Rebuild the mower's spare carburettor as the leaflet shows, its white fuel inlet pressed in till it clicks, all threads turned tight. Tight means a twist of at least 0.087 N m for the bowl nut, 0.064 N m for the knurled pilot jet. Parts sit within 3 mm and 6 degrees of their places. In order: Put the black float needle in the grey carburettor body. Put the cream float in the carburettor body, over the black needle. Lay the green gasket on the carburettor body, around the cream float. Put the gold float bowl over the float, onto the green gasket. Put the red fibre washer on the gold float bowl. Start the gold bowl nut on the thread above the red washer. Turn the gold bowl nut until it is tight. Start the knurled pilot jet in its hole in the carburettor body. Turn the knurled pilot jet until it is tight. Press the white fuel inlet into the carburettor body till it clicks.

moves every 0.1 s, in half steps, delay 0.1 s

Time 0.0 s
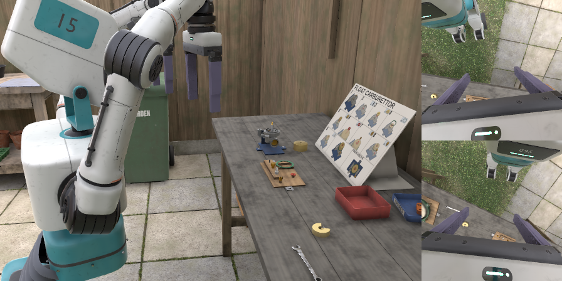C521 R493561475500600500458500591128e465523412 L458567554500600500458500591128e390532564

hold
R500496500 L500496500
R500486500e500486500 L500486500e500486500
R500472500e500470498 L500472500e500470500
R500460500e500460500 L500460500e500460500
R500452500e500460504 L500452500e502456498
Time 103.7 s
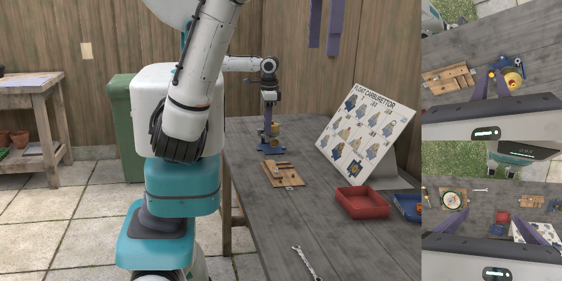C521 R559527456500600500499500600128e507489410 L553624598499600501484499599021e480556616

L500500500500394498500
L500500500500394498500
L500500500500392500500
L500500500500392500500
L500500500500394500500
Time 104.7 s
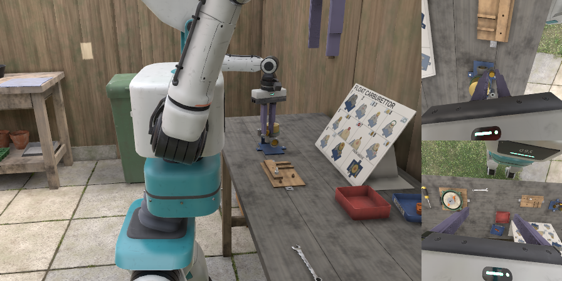C521 R559527456500600500499500600128e507489410 L553624598499600500410499457014e480556616

hold
hold
hold
hold
L502500500500544500500
L502500500500588500500
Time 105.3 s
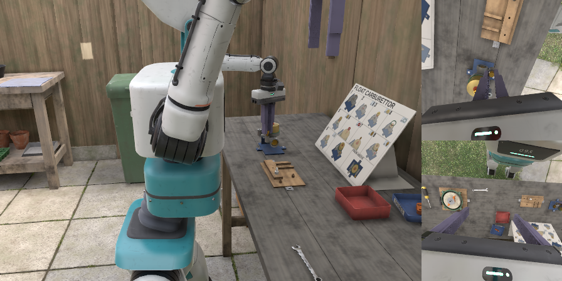C521 R559527456500600500499500600128e507489410 L553624598500600500406500467014e480556616

L502500500500602500500
L500500500500602500500
L500500500500602500500
L500500500500602500500
L500500500500602500500
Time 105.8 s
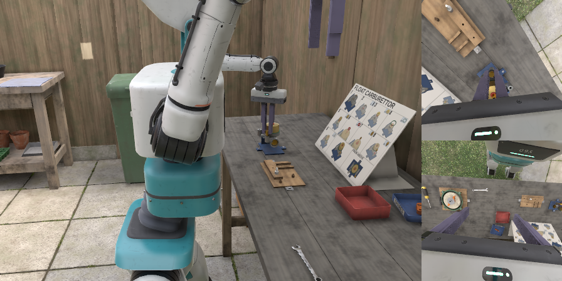C521 R559527456500600500499500600128e507489410 L553624598500600500420500560014e480555616

L500500500500602502500
L500500500500604502500
L500500500500604500500
L500500500500602500500
L500500500500602500500e500508502
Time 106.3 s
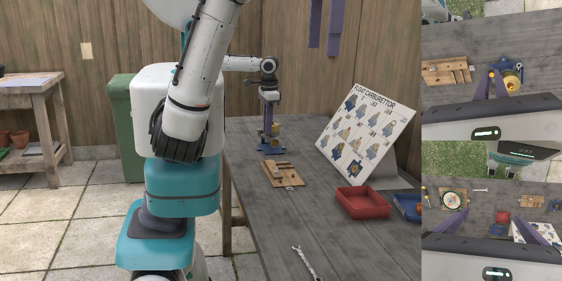C521 R559527456500600500499500600128e507489410 L553624598500600500506500600014e480556616

L500500502500602500500
L500500502500602500500
L500500502500602502500
L500500502500602502500
L500500502500602500500
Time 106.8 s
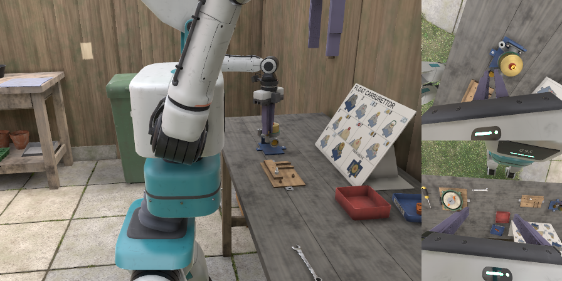C521 R559527456500600500499500600128e507489410 L553624598500600500586500551014e480557616

L500500502500602500500
L500500502500602500500
L500500502500604500500
L500500502500604500500
L502500502500602500500
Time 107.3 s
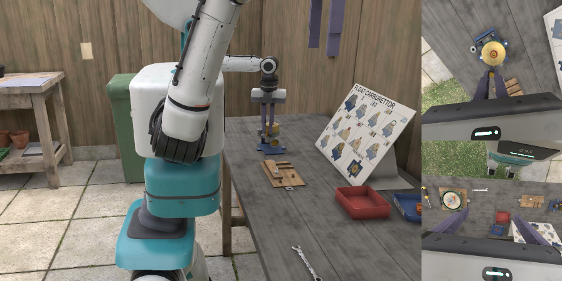C521 R559527456500600500499500600128e507489410 L553624598500600500590500455014e480556616

L502500502500602502500
L502500502500602500500
L502500502500602500500
L502500502500596500510
L502500502500558500507
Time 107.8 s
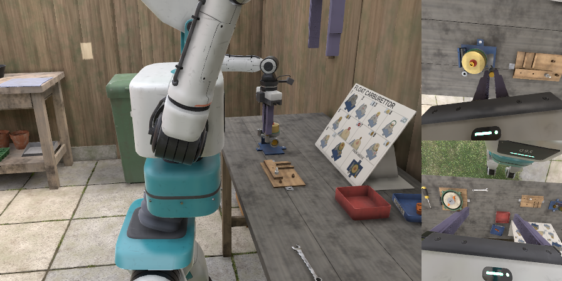C521 R559527456500600500499500600128e507489410 L553624598500600500514500401014e480556616

hold
L500500500500498500500
L500500498500486500500
L500500498500450500500
L500500500500414500500
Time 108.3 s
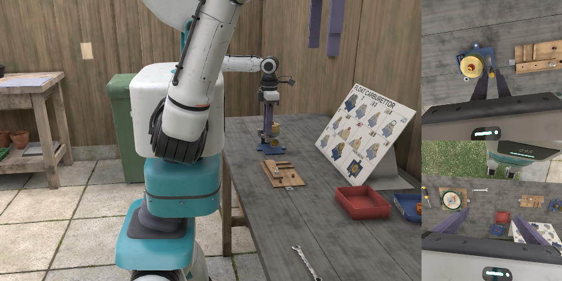C521 R559527456500600500499500600128e507489410 L553624598500600501524501403021e480557616

L500500500500398500500
L500500500500394500500
L500500500500394498500
L500500500500394498500
L498500500500394500500
